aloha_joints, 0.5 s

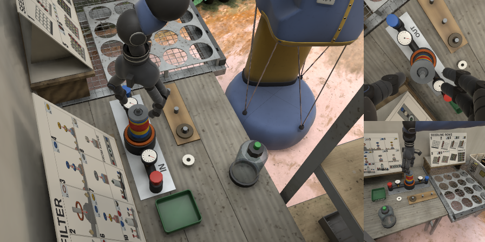R joints -19 138 -4 84 -65 47 34, 668 -763 214, 0 0 -100, 38 93 0, 67, tips 0 -46 177, 15 43 178, -15 43 178. Torso joints 455. Base. Camera 1249 -737 981, -56 9 -82, 7 100 7
[-0.331, 2.406, -0.061, 1.459, -1.136, 0.824, 0.593, 0.44, 0.000, -0.046, 0.177, 0.015, 0.043, 0.178, -0.015, 0.043, 0.178, 0.455, 0.000, 0.000, 0.000]

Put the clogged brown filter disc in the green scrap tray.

[-0.246, 2.392, 0.016, 1.648, -1.163, 0.758, 0.475, 0.43, 0.000, -0.046, 0.177, 0.015, 0.043, 0.178, -0.015, 0.043, 0.178, 0.455, 0.000, 0.000, 0.000]
